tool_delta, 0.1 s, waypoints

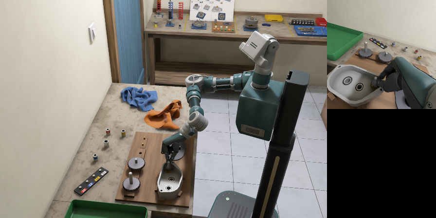R 17 1038 1054, -13 90 -41, -98 -6 20, 0, tips 15 39 124, 17 50 125, 6 43 74, -10 41 65, -21 39 59. Base. Camera 1128, 0 58 81, 100 1 0

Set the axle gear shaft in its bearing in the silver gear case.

R513502473501501501500t501500500i500504500m500500498r500500497l501500499
